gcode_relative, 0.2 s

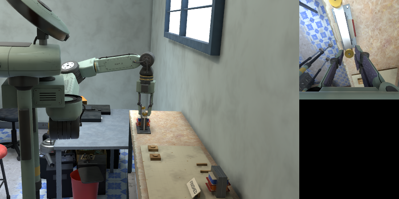R 602 233 110, 0 0 -100, 92 -39 0, 32. Base. Camera 201 -1258 531, 27 94 -23, 96 -26 5

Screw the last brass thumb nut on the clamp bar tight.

G91 G1 X0.0 Y0.0 Z0.0 A0.1 B0.0 C24.4 S31.6
